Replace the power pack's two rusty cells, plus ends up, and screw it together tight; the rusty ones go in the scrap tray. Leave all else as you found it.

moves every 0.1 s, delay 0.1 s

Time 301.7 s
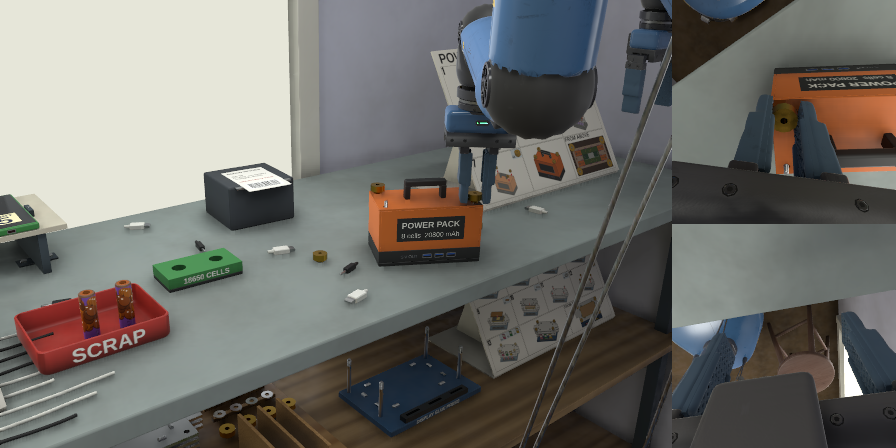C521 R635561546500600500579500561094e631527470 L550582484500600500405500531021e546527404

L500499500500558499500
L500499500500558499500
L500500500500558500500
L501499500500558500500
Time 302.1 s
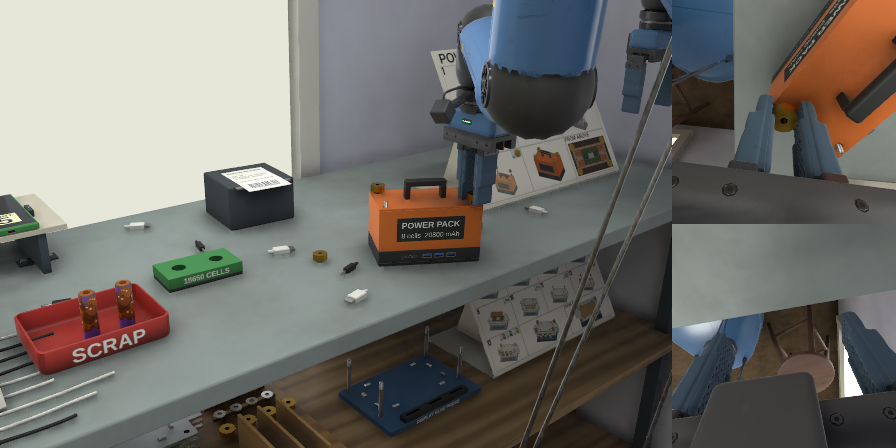C521 R635561546500600500579500561094e631527470 L550582484500600500464500593021e546527404

L501499500500559500500
L501499500500559500500
L500499500500558500500
L500499500500558500500
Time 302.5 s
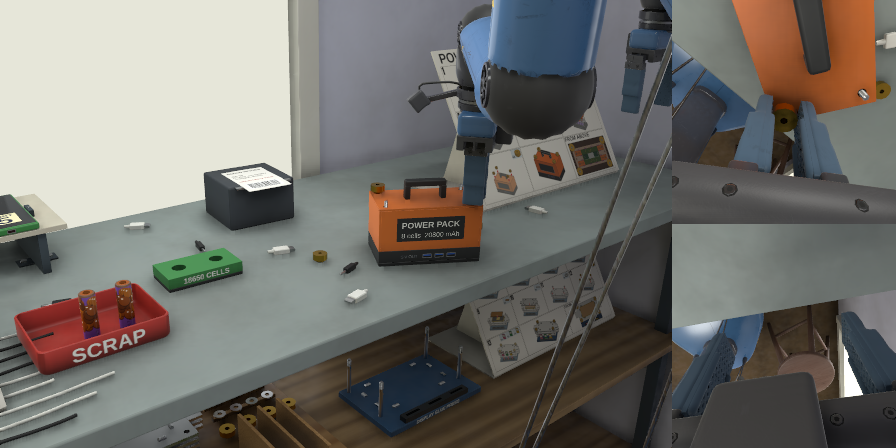C521 R635561546500600500579500561094e631527470 L550582484500600500551500586021e546527404

L500499500500558500500
L500499500500558500500
L500499500500545500500
L500499500500521500500
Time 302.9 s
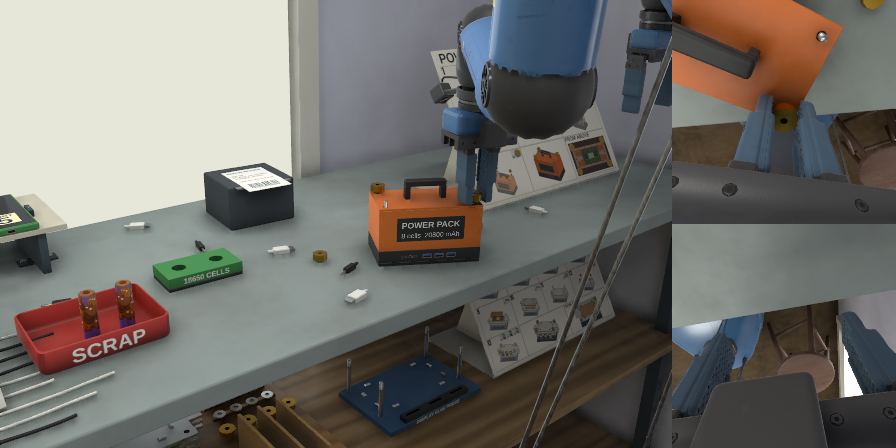C521 R635561546500600500579500561094e631527470 L550582484500600500598500522021e546527404

hold
hold
L500499500500500500510
L500499500500500500509
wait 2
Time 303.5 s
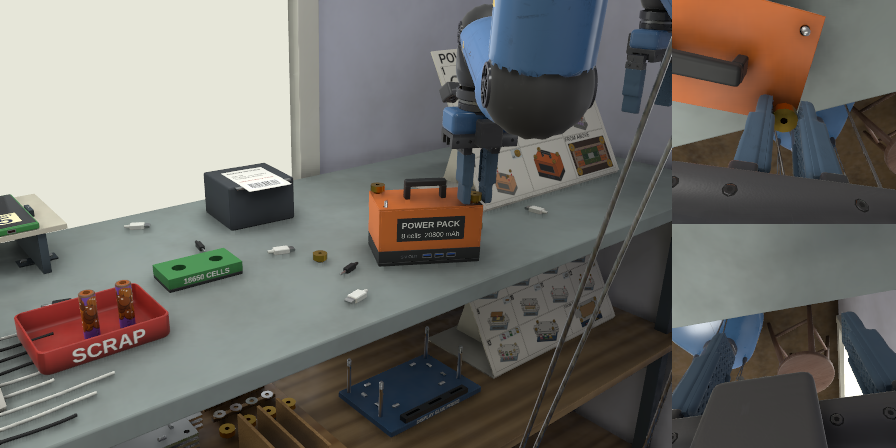C521 R635561546500600500579500561094e631527470 L550582484500600500598500518025e546527404

L500500499500496500500
L500500499500475500500
L500500500500453500500
L500500500500444500500
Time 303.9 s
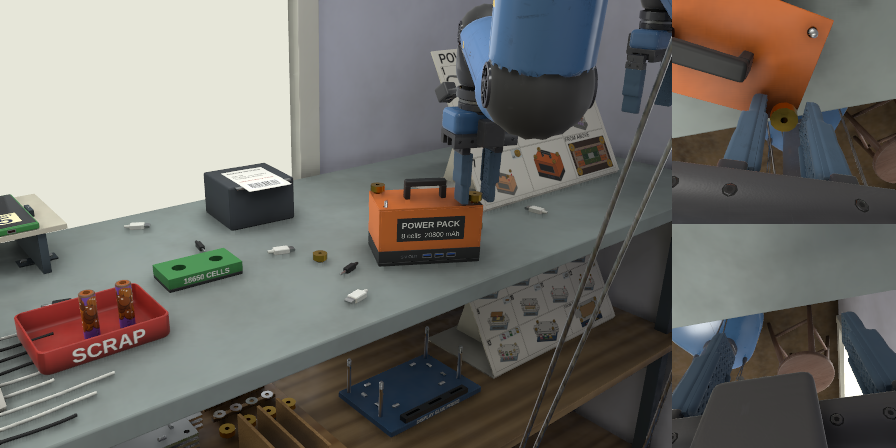C521 R635561546500600500579500561094e631527470 L550582484500600500590500543030e546527404

L500500500500442500500
L500500499500442500500
L501500500500441500500
L501500500500441500500
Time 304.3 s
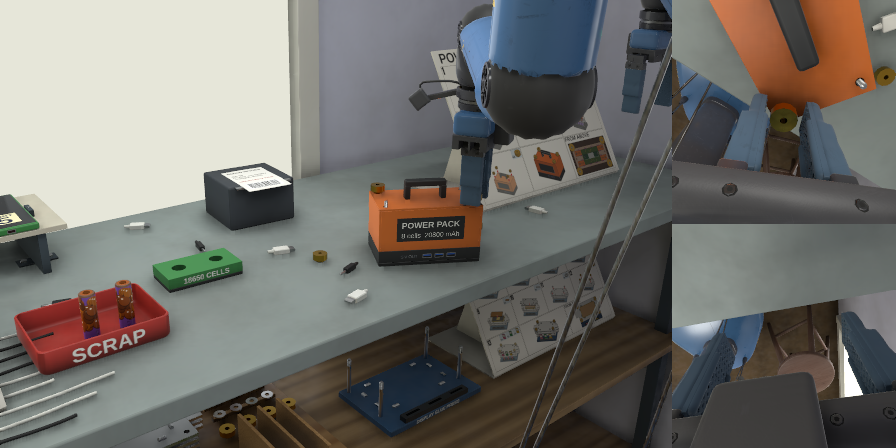C521 R635561546500600500579500561094e631527470 L550582484500600500523500597030e546527404

L500499500500442500500
L500499500500442500500
L500500500500442500500
L500500500500442500500
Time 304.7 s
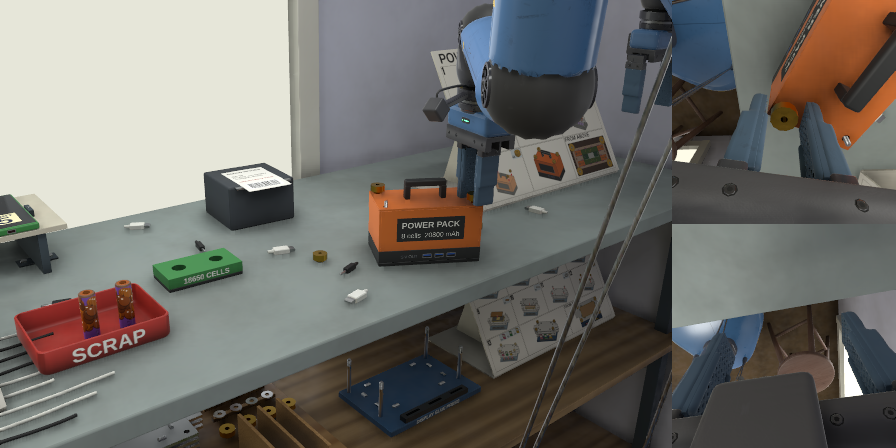C521 R635561546500600500579500561094e631527470 L550582484500600500438500579030e546527404

L500500499500442500500
L500500499500442500500
L500500500500442500500
L500499500500442500500
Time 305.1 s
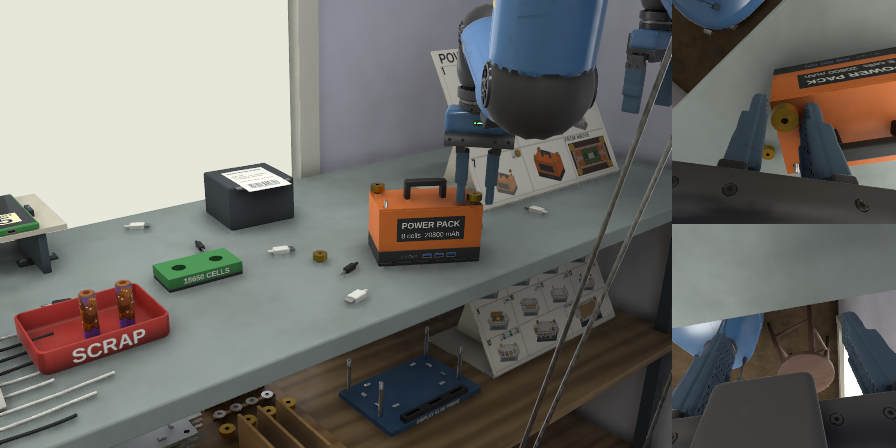C521 R635561546500600500579500561094e631527470 L550582484500600500400500501030e546527404

L500499500500442500500
L500500500500442500500
L500500500500441500500
L500500500500442500500
